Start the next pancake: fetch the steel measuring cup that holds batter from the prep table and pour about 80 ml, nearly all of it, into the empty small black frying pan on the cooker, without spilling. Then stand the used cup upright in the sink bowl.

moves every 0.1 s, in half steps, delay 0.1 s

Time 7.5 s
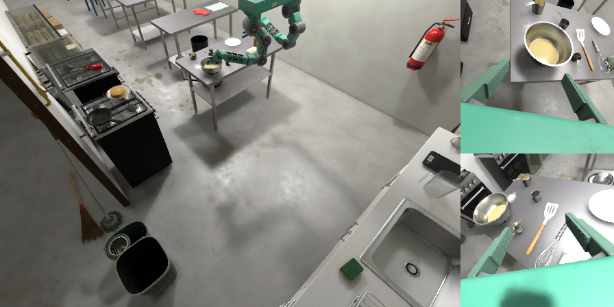C552 R527775857415552509513504599104e633758774 L453780737470563572590494543104e562761713

hold
B500504504
B500513514
B500526528
B501539542
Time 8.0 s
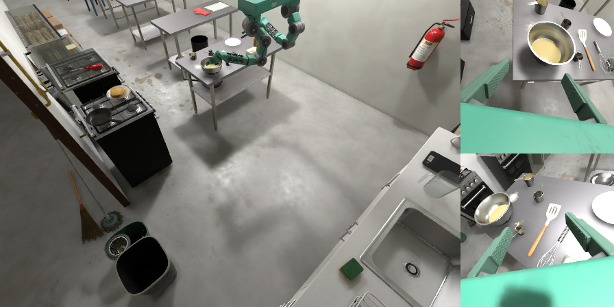C552 R519775852415552506509504600104e628758773 L450780728467563570588494547104e559761709

B502550553
B504558560
B507562565
B508563567
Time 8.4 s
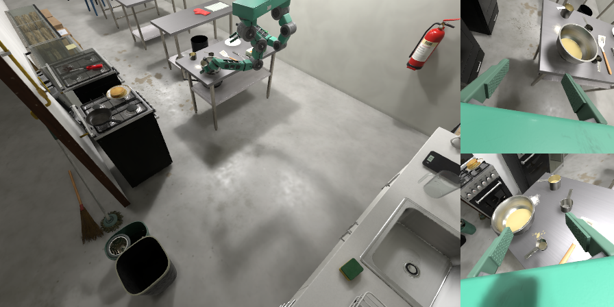C552 R483775824415552491492504600104e604758765 L436780690455563564579494561104e547761691

B508562566
B507556560
B506549552
B505538541
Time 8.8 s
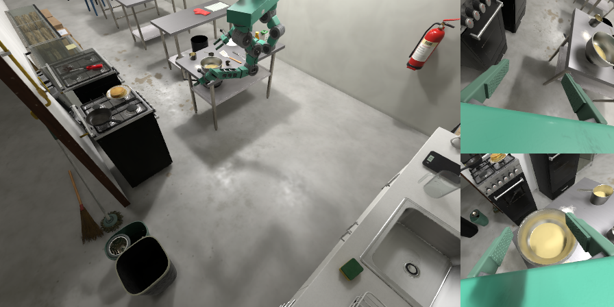C552 R452775793418552477475504597104e584758757 L428780653445563555568494573104e539761675

B504527529
B503513515
B503506508
B508510514
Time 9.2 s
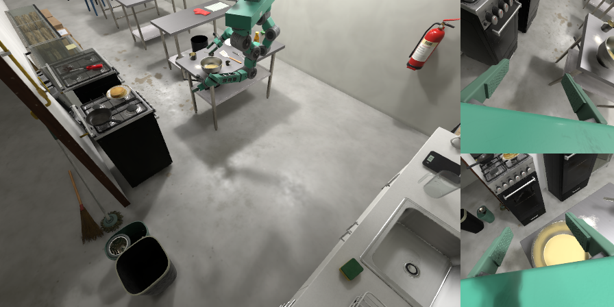C552 R440775778420552471468504595104e572758750 L427780637442563551562494578104e534761664

B515521528
B523532542
B528541553
B532548561
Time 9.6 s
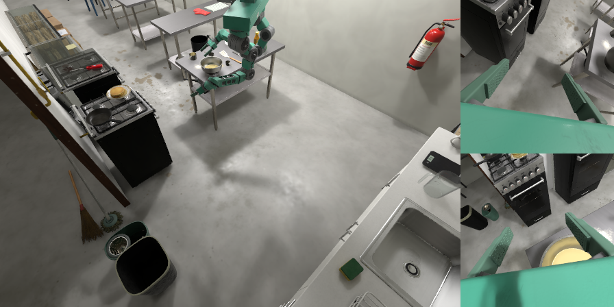C552 R420775759424552462458504590104e554758746 L422780617436563544552494585104e526761656

B535553566
B535553566
B534551566
B531546560
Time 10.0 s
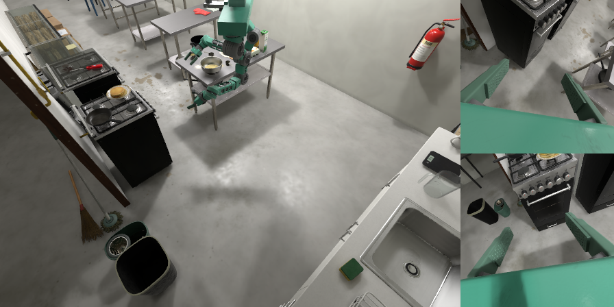C552 R389775717433552447440504580104e523758732 L419780579428563530535494594104e514761638

B527539551
B521531541
B514521528
B507510513
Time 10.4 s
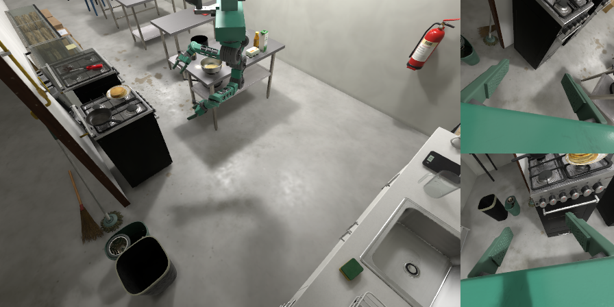C552 R374775688440552439431504572104e505758720 L422779555425563521522494597104e508761626

hold
hold
hold
hold
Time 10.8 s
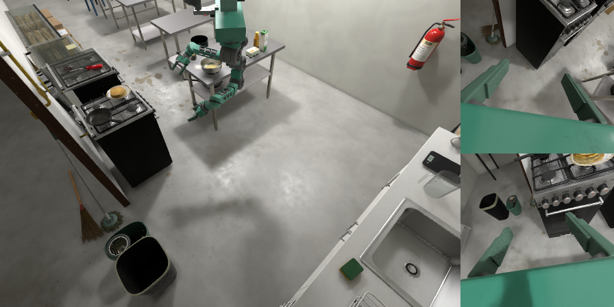C552 R374775688440552439430504572104e504758720 L422780555425563521522494597104e508761626

hold
hold
R499502508507498505500
R496504518515494509500
R493506533525490513500
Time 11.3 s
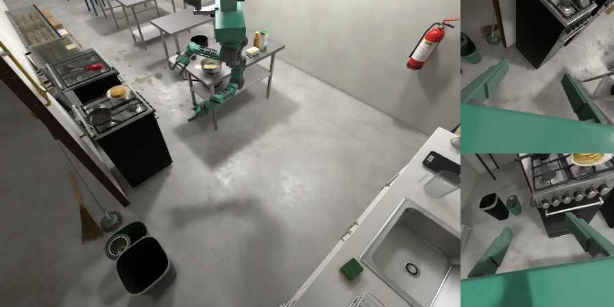C552 R374775689440553440430501571104e505758720 L422780555425563521522494597104e508761626

R490506546534488517500
R489508557543484522500
R489512567553480525500
R488512573557476524500
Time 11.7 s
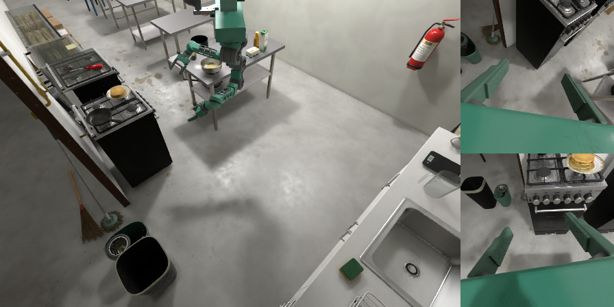C552 R372777698438559448425475561104e503758719 L422780555425563521522494597104e508761626

R488512578560472524500
R489512580560470521500
R490514581560470519500
R491514583561470516500
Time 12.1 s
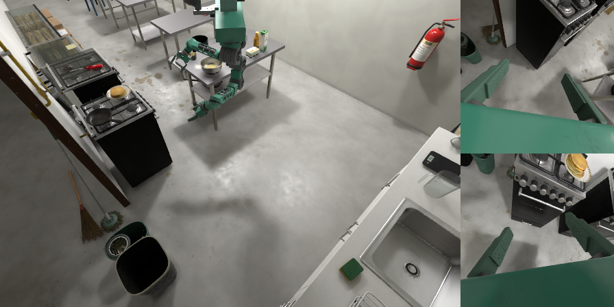C552 R370779712437566460422447534104e500759719 L422780555425563521522494597104e508761626

R493514585561468513500
R495514585559466510500
R497514584559466507500
R500516584559464504500
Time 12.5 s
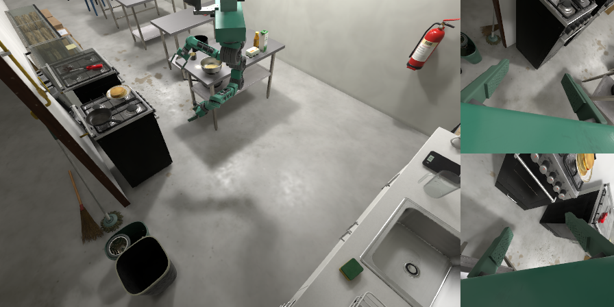C552 R368782730438574476426434487104e495761720 L422780555425563521522494597104e508761626

R498516585561462503500
R500514587558462500500
R501514586559462497500
R504514586556460494500
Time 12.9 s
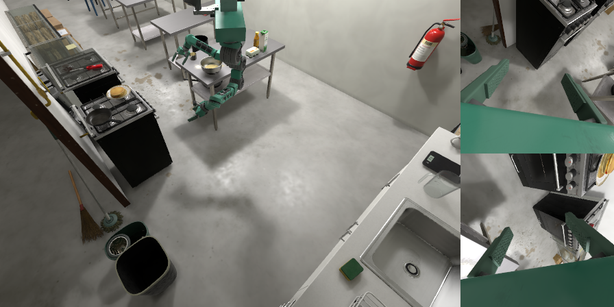C552 R368785747441580492436447444104e490761721 L422780555425563521522494597104e508761626

R505516588557458491500
R506516589554458488500
R508516588554458485500
R510516587552458482500
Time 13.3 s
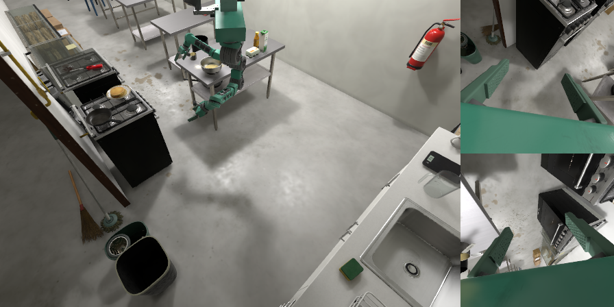C552 R369788764446584506455478414104e485762724 L422780555425563521522494597104e508761626

R510516587552458479500
R511516588551456478500
R512516587549456475500
R515516587547456473500
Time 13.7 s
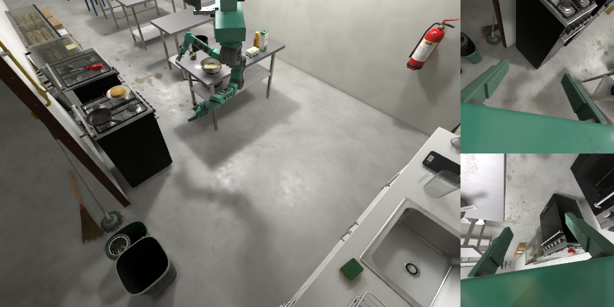C552 R371791781454586521482515403104e481762727 L422780555425563521522494597104e508761626

R517516586545456470500
R518518585542454467500
R520516586541454465500
R520516586540456464500
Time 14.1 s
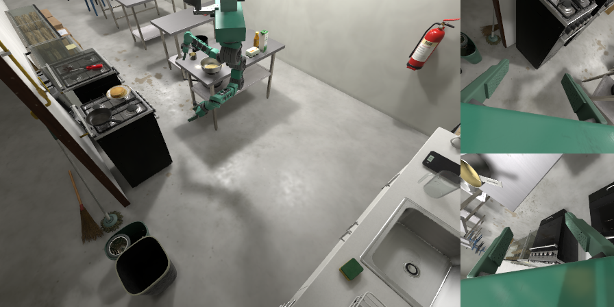C552 R374795798464587534517543411104e476762730 L422780555425563521522494597104e508761626

R521516585538456460500
R521518582535456457500
R521516582534456456500
R524518583531456455500
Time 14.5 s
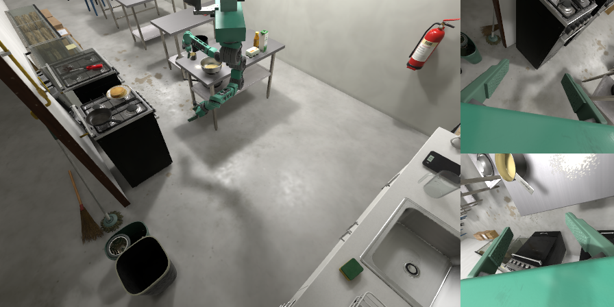C552 R378797813473585545550552431104e472762733 L422780555425563521522494597104e508761626

R526518581529458452500
R527518580527458451500
R526518579525458450500
R526518576522460450500
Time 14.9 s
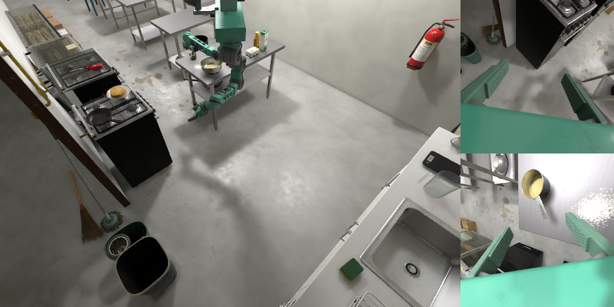C552 R383802831487581557585539464104e467760740 L422780555425563521522494597104e508761626

R526516571519464450500
R523512561514470456500
R520512551510474461500
R516510536508480471500
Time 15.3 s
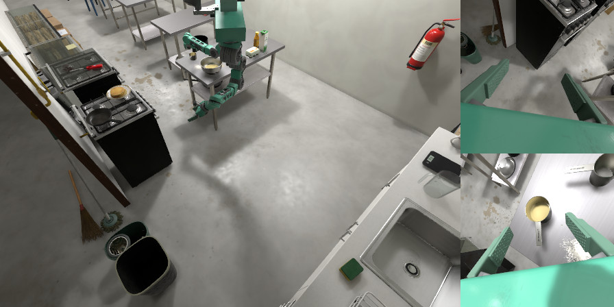C552 R388804845498577564599512489104e462758745 L422780555425563521522494597104e508761626

R510506523505486481500
R504502512
hold
hold
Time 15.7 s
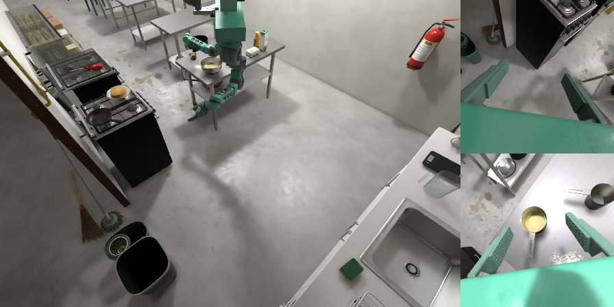C552 R390806849502575566600500497104e461757746 L422780555425563521522494597104e508761626

hold
R498514504
R495534509
R490558516
R485576520502500499500
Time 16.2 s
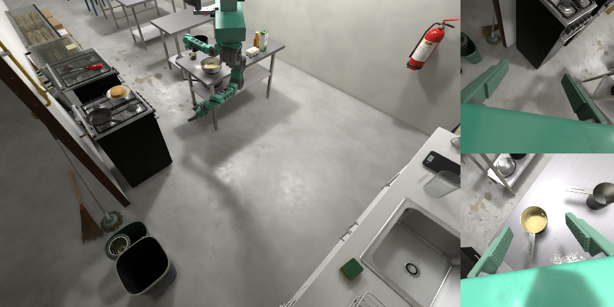C552 R390809850502575566600500497104e461757747 L422780555425563521522494597104e508761626

R484584525
R486582531
R490572536
R494560538500500500464
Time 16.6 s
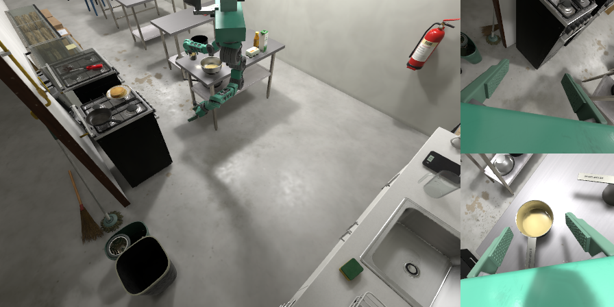C552 R387824855503575566600499497104e455753753 L422780555425563521522494597104e508761626

R498546532
R500532526
R501518514
hold
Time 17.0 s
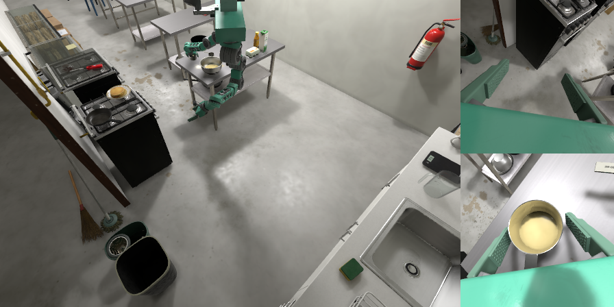C552 R386834861503575567600499497104e447744762 L422780555425563521522494597104e508761626

R500502500
hold
hold
hold
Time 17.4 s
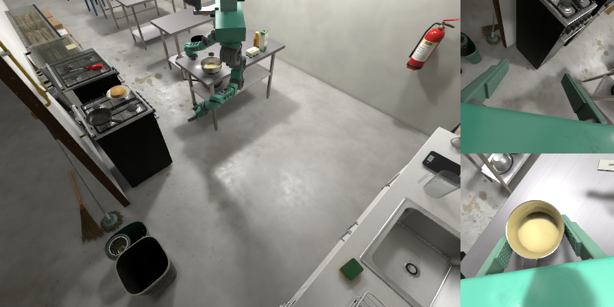C552 R386835862503575566600499497080e446742763 L422780555425563521522494597104e508761626

hold
hold
hold
R500496503
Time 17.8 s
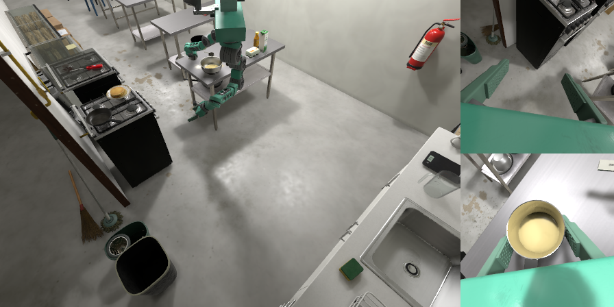C552 R386835862503575566600499497080e446742763 L422780555425563521522494597104e508761626

hold
hold
hold
R500484500
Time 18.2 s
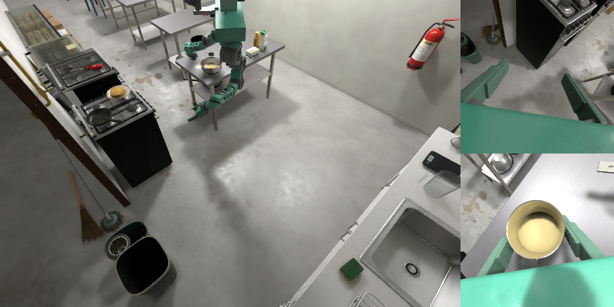C552 R386834862503575566600499497080e446742763 L422780555425563521522494597104e508761626

R500466500
R500442500
R500422500
R499402496e531530471
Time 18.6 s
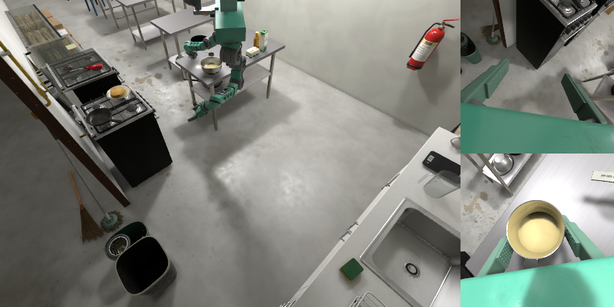C552 R386827862502575566600499497080e451748759 L422780555425563521522494597104e508761626

R497394487e528526471
R498396471500500500500
R494398457500498500500
R491414443500490500500
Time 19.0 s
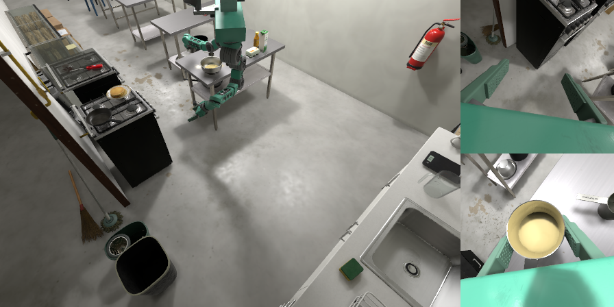C552 R386807858502575566600500497080e456752752 L422780555425563521522494597104e508761626

R487426431500480500500
R485442416500470500500
R482450402500466500500
R480458391500466500500
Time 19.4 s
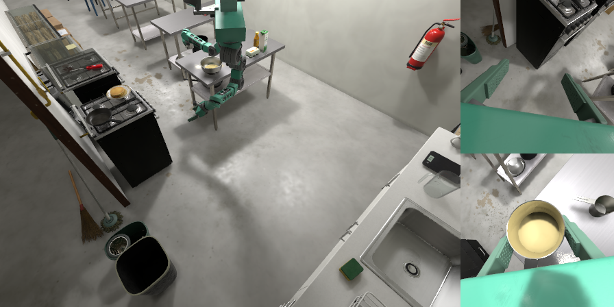C552 R384794846494575566600500509080e461756745 L422780555425563521522494597104e508761626

R481464388500468500500
R480466386500470500500
R481468388500472500500
R480466386500470500500
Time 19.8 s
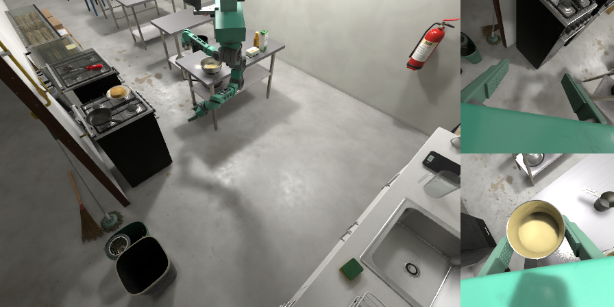C552 R380785822478574563594500533080e473761732 L422780555425563521522494597104e508761626

R481466385499470498500
R481468385499470498500
R479468386498470501500
R481472395498474501500
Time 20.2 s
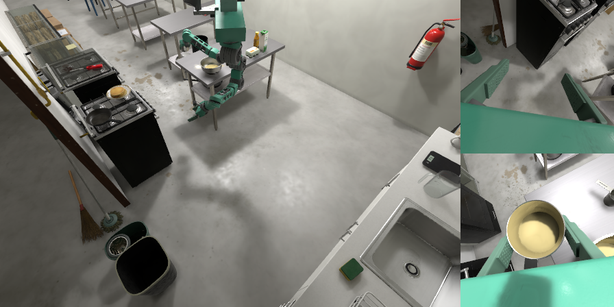C552 R377778800466575557586500551080e480762726 L422780555425563521522494597104e508761626

R485474410500478500500
R488482433500482500500
R491488456500488500500
R496494478
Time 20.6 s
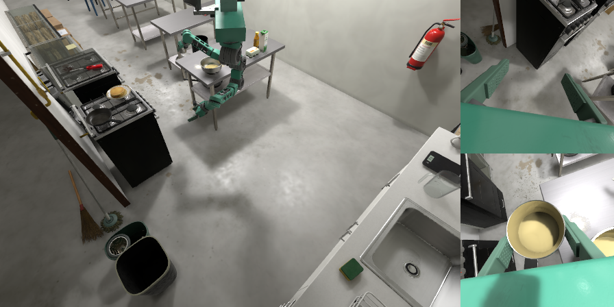C552 R374774783458574552578500563080e484762723 L422780555425563521522494597104e508761626

R498498491
R499500498
hold
hold
hold
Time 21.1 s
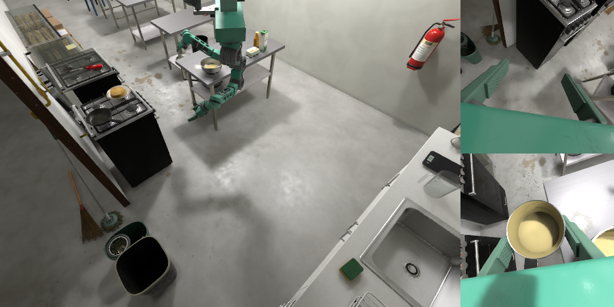C552 R374773782457575551577500564080e484762723 L422780555425563521522494597104e508761626

hold
R500500500
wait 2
R500500500 B502501502
B508504510
B517509521
B526515533
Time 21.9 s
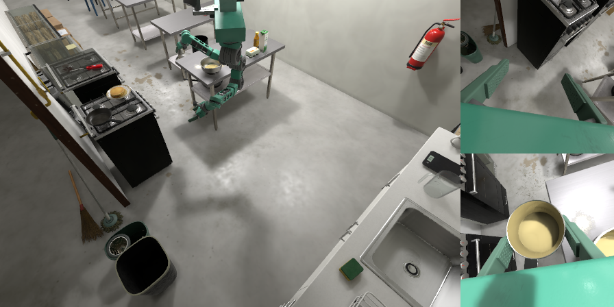C552 R367774777456575550575500566080e479762721 L423780551425563519519494598104e506761624

B534521543
B541526552
B547529560
B551532565
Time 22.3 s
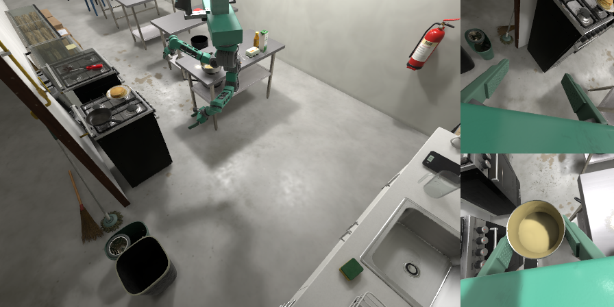C552 R335773744449575543564500577080e454762706 L424780530423563507504494600104e495761615

B555535571
B556536573
B557537575
B557537574
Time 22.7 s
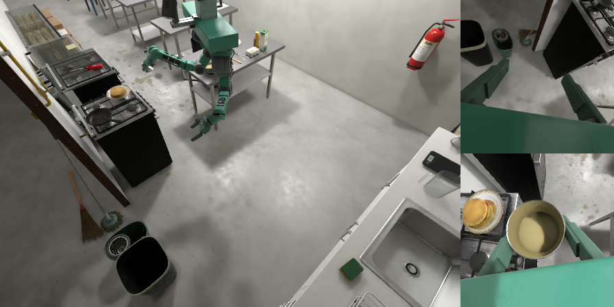C552 R298773690441575531546500589080e423762679 L431780500423563490482494598104e482761598

B556536572
B552533566
B547530561
B541526554
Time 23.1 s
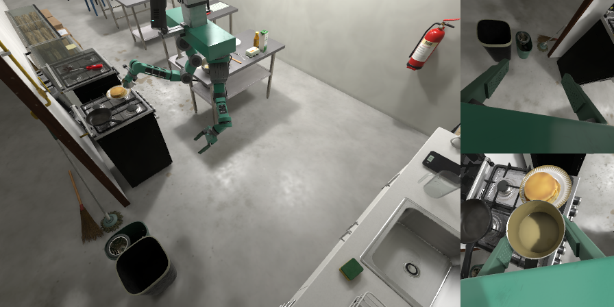C552 R277773639436575520529500596080e404762655 L442780476426563476465494593104e475761585

B535521545
B528516535
B519511524
B510506513
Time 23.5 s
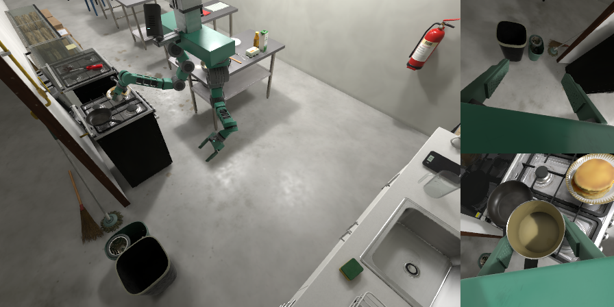C552 R268773600434574511517500599080e389762629 L453780461430563467453494588104e471761571

hold
hold
hold
hold
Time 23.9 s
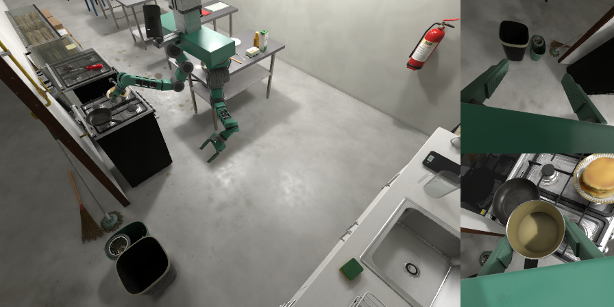C552 R268774599434575510516500599080e389762628 L454780461430563466452494588104e471761570

hold
R488504491496500498500
R473512480490500493500
R452522465483500487500
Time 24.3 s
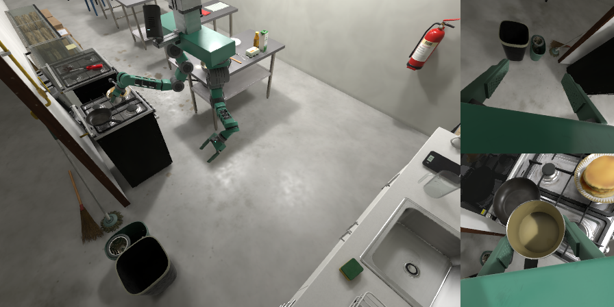C552 R265775597436576508516503599080e387762627 L454780461430563466452494588104e471761570

R434528454479498485500
R421536446473498480500
R413540437469498478500
R410540433467500478500
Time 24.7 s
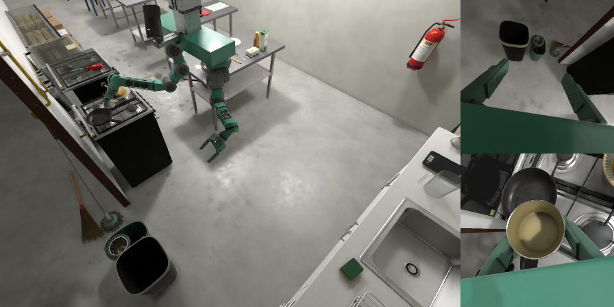C552 R253781588445583497516515598080e375759623 L454780460430563466452494588104e471761570

R412538433467500478500
R427534446465502478500
R446526459465504478500
R471514476465506478500
